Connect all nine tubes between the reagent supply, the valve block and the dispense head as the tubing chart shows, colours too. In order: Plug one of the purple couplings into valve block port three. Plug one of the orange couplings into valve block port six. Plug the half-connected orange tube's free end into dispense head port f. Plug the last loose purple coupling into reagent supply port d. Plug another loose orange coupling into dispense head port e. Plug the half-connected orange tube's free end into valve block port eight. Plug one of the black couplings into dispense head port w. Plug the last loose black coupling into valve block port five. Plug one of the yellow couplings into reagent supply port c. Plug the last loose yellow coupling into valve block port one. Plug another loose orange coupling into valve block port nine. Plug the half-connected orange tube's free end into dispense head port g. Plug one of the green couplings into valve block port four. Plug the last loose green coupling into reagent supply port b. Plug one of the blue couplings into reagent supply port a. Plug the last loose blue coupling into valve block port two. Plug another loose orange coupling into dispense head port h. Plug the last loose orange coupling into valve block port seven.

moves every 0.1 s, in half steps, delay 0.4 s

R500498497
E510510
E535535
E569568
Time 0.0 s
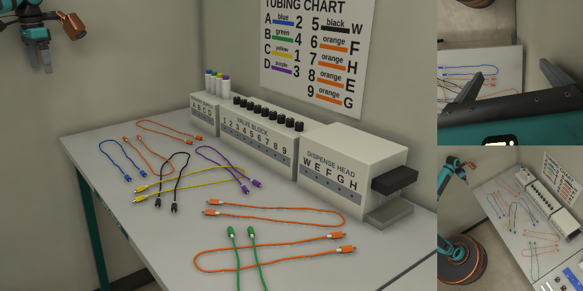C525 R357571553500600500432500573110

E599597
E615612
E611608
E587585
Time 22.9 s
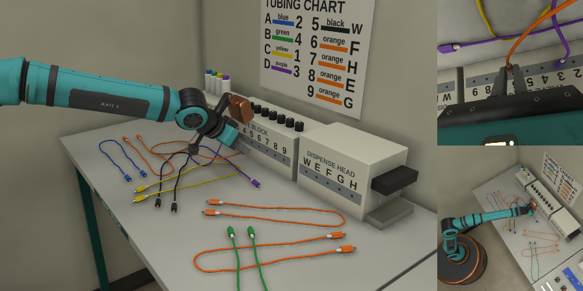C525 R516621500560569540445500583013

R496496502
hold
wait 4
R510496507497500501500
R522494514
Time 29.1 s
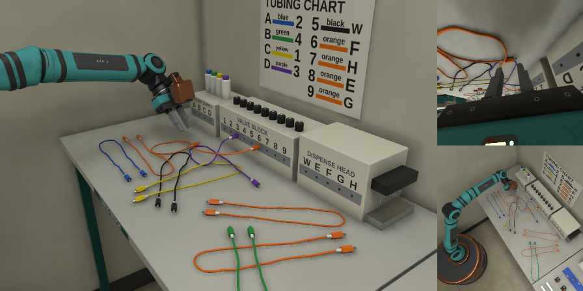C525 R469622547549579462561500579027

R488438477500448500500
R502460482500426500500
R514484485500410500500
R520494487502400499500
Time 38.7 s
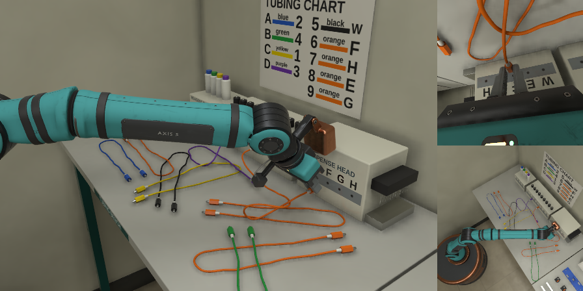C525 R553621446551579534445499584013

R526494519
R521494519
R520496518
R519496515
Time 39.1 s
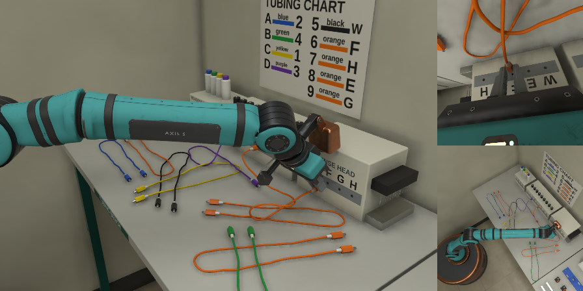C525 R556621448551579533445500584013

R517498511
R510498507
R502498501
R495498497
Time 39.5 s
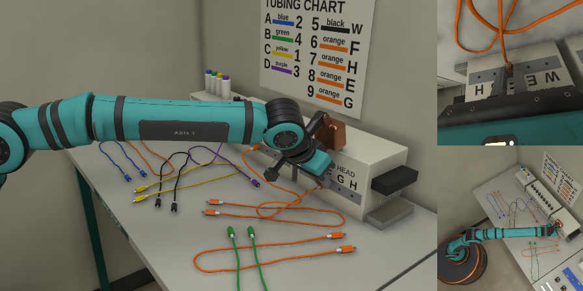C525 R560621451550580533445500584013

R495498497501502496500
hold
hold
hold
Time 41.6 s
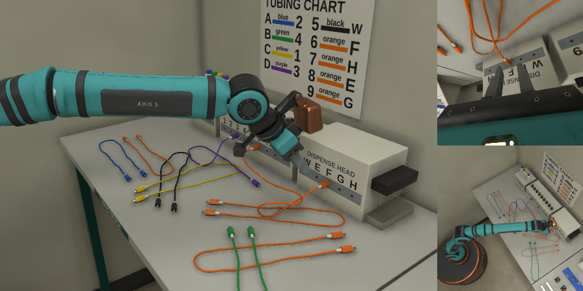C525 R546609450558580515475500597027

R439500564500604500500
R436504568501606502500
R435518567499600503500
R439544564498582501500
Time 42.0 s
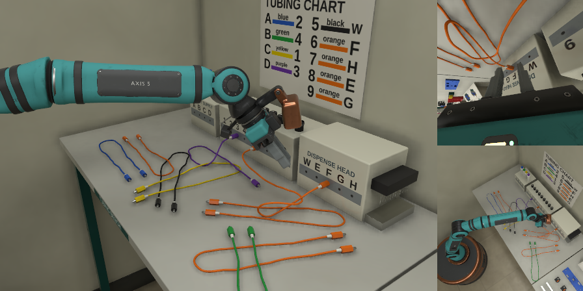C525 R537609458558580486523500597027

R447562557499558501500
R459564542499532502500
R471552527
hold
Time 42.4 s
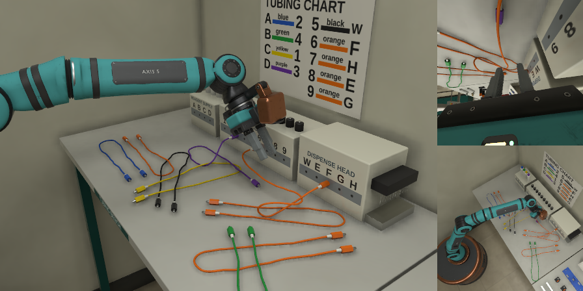C525 R528611469541581458573499568027

R492510507
hold
hold
hold
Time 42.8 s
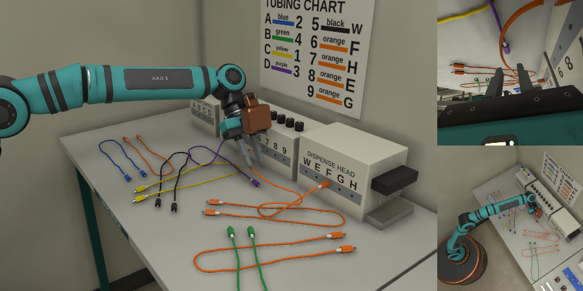C525 R521621476529581448588500548027

R483490489500502500491
R469482478
R457474470499504497500
R457474470
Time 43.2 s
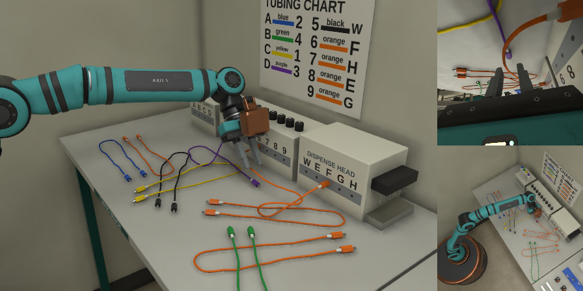C525 R520623477528581448588500548027

R471498478
R488522485
R500542491
R504546493
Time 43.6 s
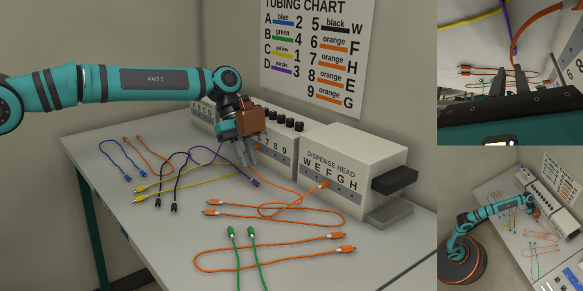C525 R516621475528581448588500547018

R507536499
R513524505
R520516510
R520512513
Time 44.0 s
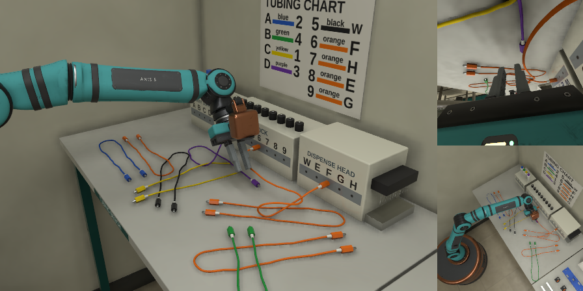C525 R513622471528580447589499546018

R527508517
R531506518500500500500
R527514514
R514520507
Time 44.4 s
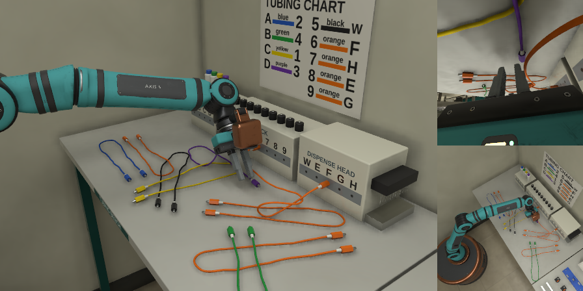C525 R516629472528580447589500546018

R503516504
R497508501
hold
hold
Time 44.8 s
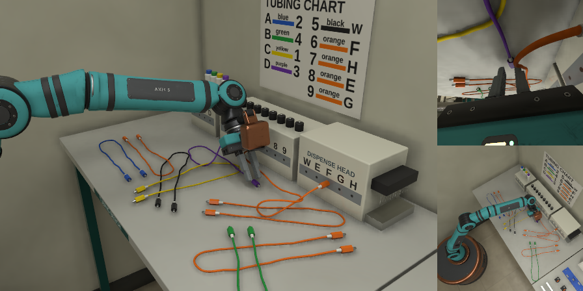C525 R521631474527580447589500546018

hold
R498496499500500500482
hold
hold
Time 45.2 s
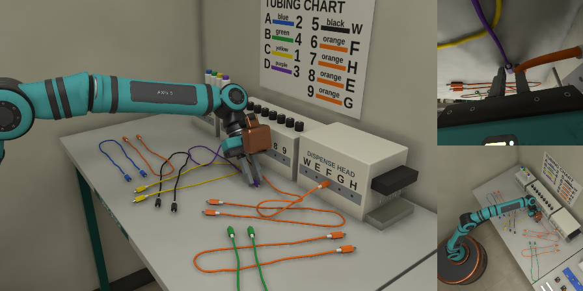C525 R521633475527580447589500546018

R497498501
R497486501
R497464501
R497444501
R497432501
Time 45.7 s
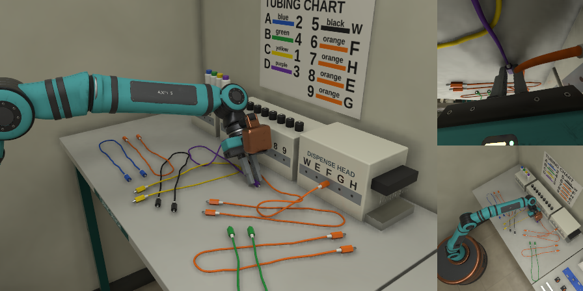C525 R521633475527580447589500546013

R497442501
R497462501
hold
hold
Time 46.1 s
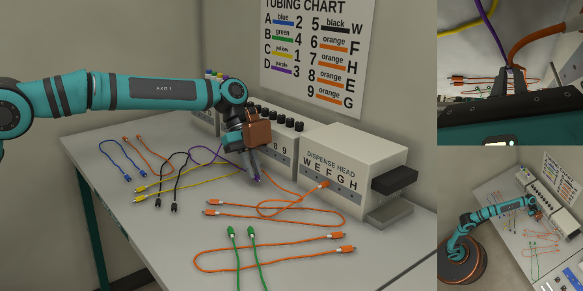C525 R521628475527580447589500546013

hold
R496476500
R490458502500496500500
R470438514500484500500
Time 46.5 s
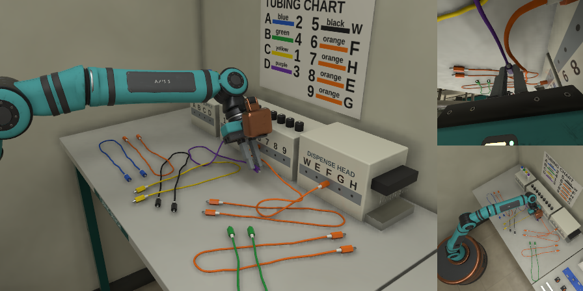C525 R521622475527580447589500546013

R446432526500468500500
R416436545501448498500
R396448558501434498500
R389462575501424498500
R390472587500420500500
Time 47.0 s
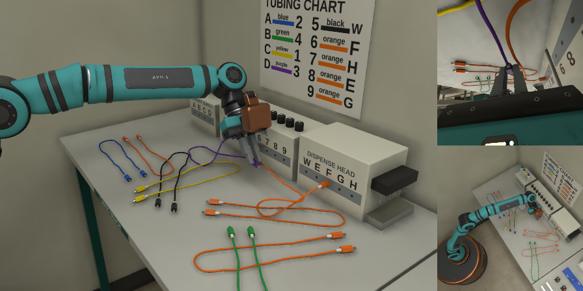C525 R520618475528581448588500548013

R399482600501418501500
R406488610501418502500
R413492617503416501500
R418496620503416501500
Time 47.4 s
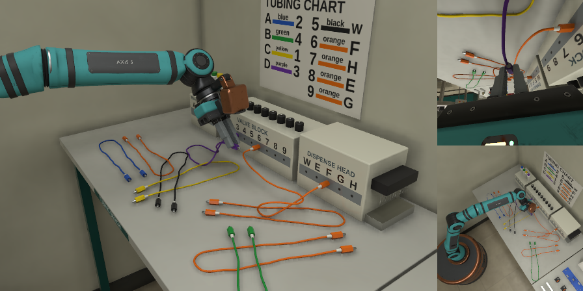C525 R505608484545580460567500575013

R421498626502418499500
R427500631502420500500
R434506639502424500500
R445510645502430500500
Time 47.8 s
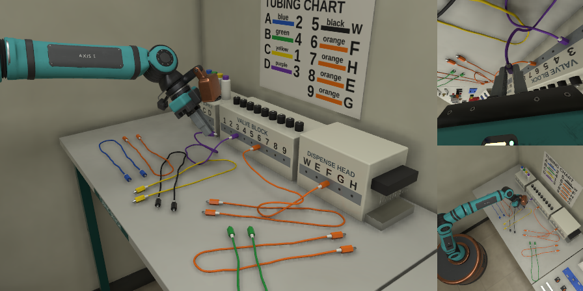C525 R490606501557580484525501597013

R462520649502440500500
R481530647502450501500
R505546630502464501500
R523558607502474501500
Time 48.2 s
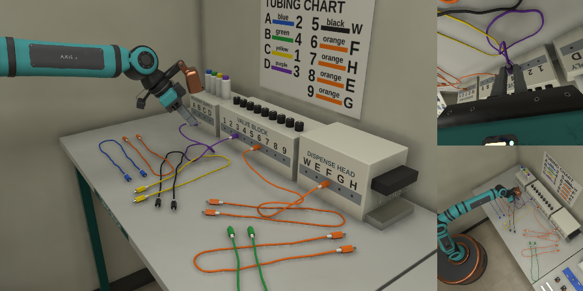C525 R479606520559580508485501599013

R531558575
R531550545
R519530522502498501500
R509514508
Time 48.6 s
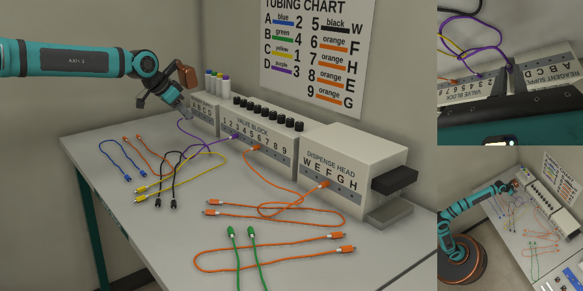C525 R473611547552580528451501587013

hold
R500498500
hold
hold
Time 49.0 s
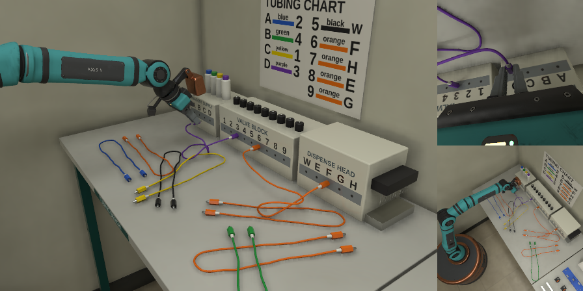C525 R478620557550580532446500584013

hold
R512498508
R523498515500498500500
R532500521
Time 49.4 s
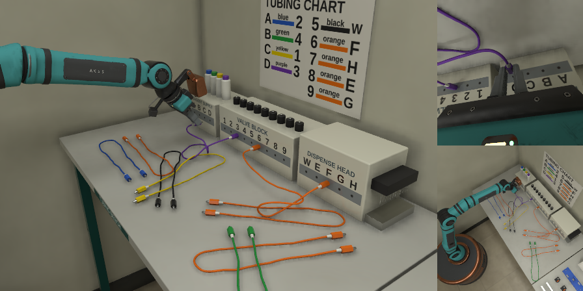C525 R479621557550581532445500584013

R530500520
R527498518
R523496515
R522498514
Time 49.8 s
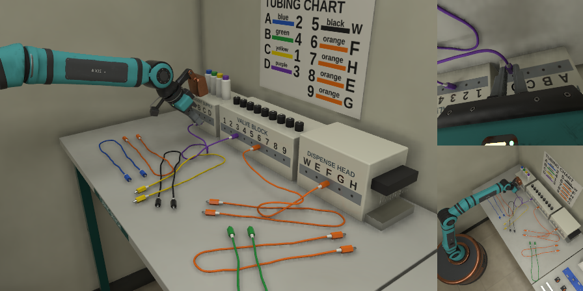C525 R480621558550581532445500584013

R520498513
hold
hold
R502498501
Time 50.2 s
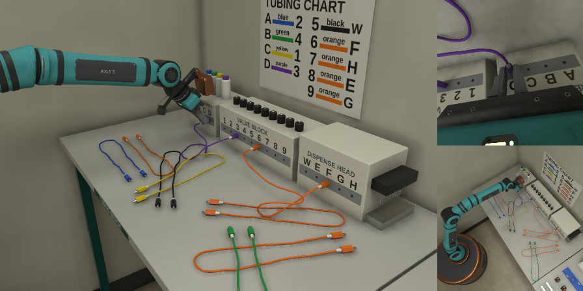C525 R485621561549581533445500583013

R497498498
R495498497
hold
hold
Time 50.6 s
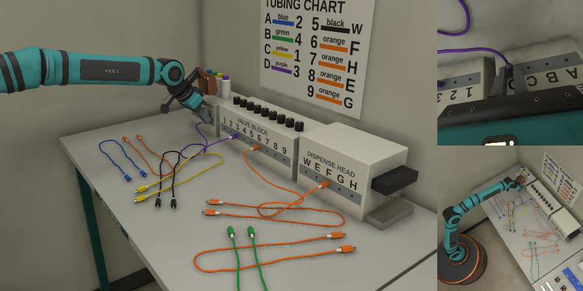C525 R487621562548582532445500583013

hold
R497496498499500502514
hold
R497496498
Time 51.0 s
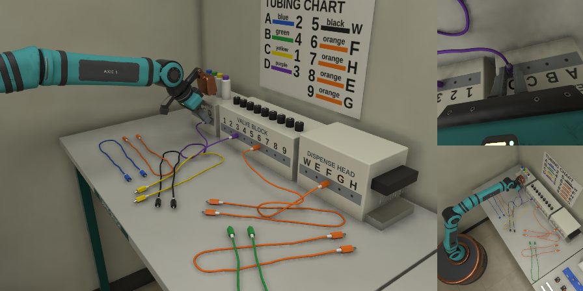C525 R487621562550580533445500583013

hold
R492490494
R482476488
R466456475
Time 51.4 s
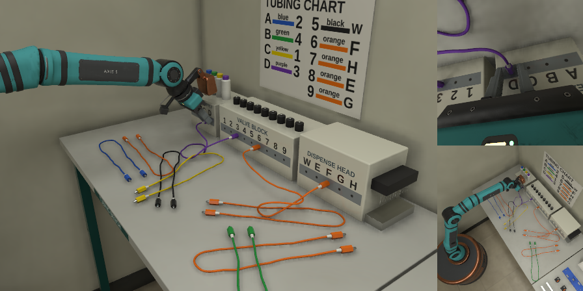C525 R486621562549581533445500583027

R450438460500496500500
R450436438500484500504
R463446415499466502500
R485466396498450503500
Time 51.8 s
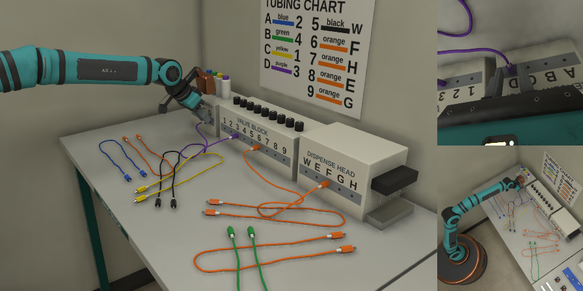C525 R485620562549581532445500583027

R502482387496436505500
R513492379496428504500
R518498373496424504500
R519498367495420504500
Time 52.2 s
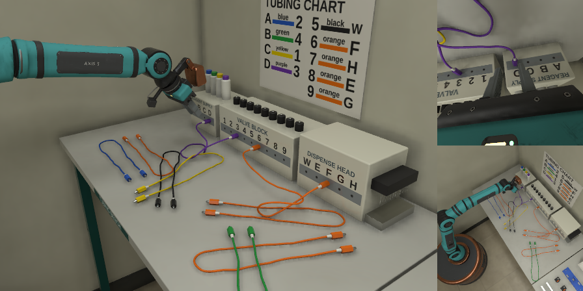C525 R478610550545581537436500576031

R519498365495418503500
R520500363494418502500
R518500363494418502500
R518500363494418501500
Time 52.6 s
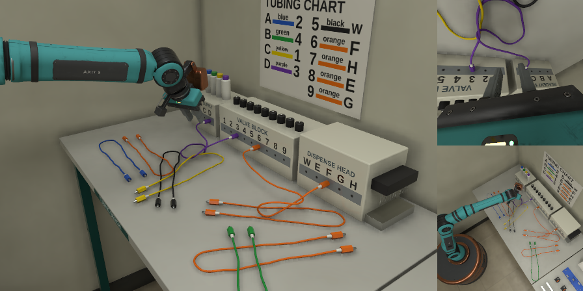C525 R480609530525583549411500545031

R517500361492418500500
R518500359492418499500
R519502359492418499500
R519502359492418498500
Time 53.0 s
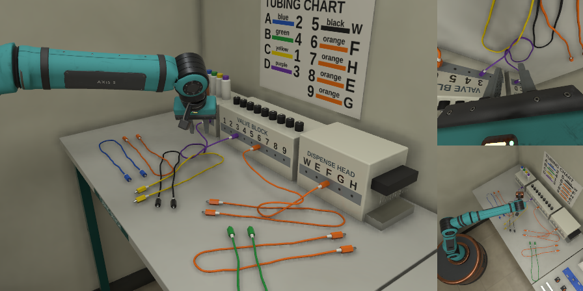C525 R483609508500585553400501499031

R520502358492418499500
R521504356492420498500
R520514356494426498500
R520530360494438497500
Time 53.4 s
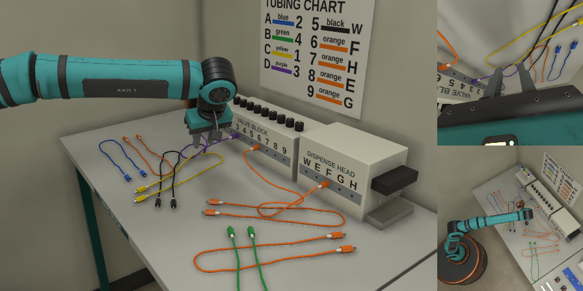C525 R487610484478587545411502454031

R520548373494458499500
R516558392496476501500
R514556417
R507544443
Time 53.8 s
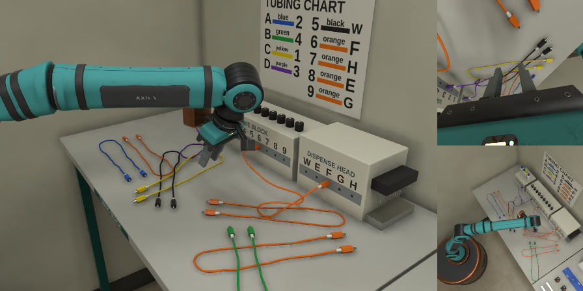C525 R490611464465588531437502423031

R503524469497498499500
hold
hold
hold
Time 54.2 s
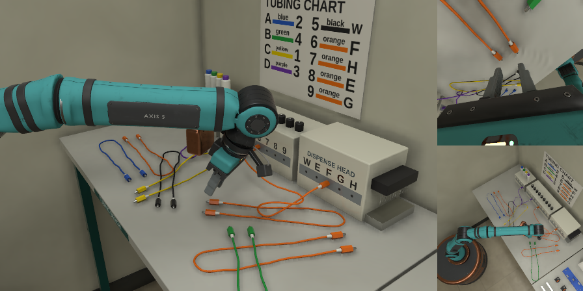C525 R493619445460589523452501412031

R494508501503502505500
R488518504506506511500
R485534506509510518500
R483544507511510521500
R485546506510508517500
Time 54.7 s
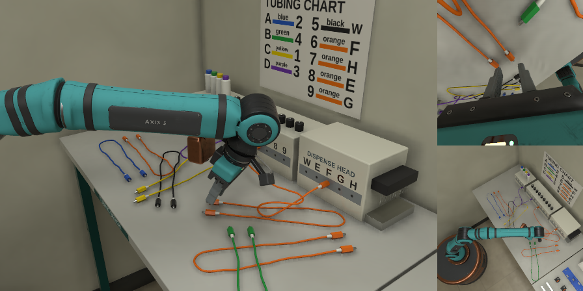C525 R494623441460589522453500412031

R490542503507506512500
R492526502
R496510500501500502469
R496500500500500500500
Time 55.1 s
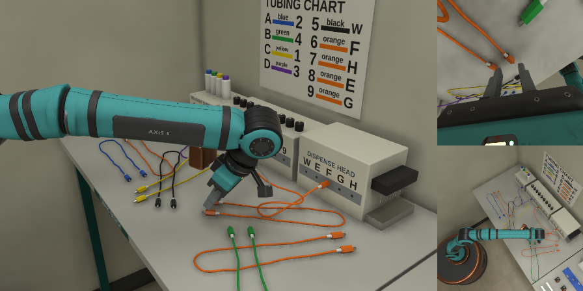C525 R492628442454584527449500414031

hold
hold
R498496501
R498480501497500495500
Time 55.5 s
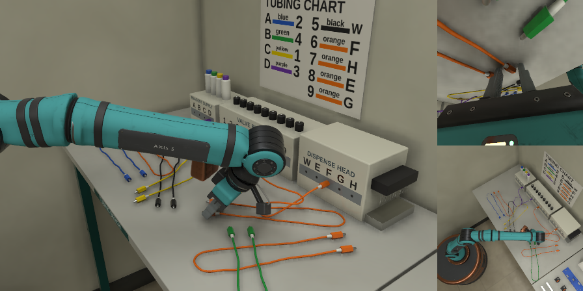C525 R491633442450581531447500415021

R498460501494500490500
R498428501492502486500
R501406502492508486500
R517398504497528495500
R532400506505550504500
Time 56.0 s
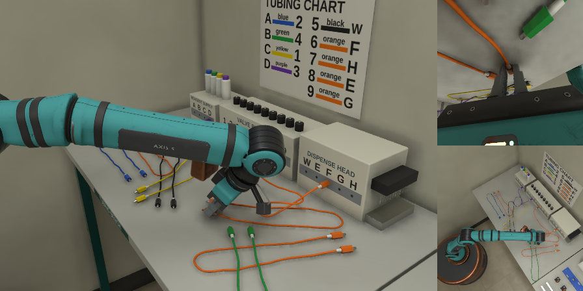C525 R491633442450581530447500415013

R552420508511574509500
R566438511513590510500
R574456514510602504500
R578468513506606502500
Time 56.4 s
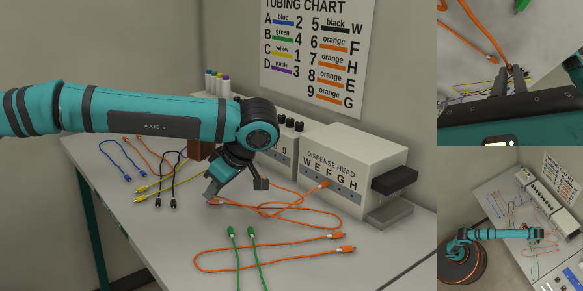C525 R492620443457586529443500418013

R577480513503608499500
R581486510503608499500
R584494508501608496500
R584498507500608496500
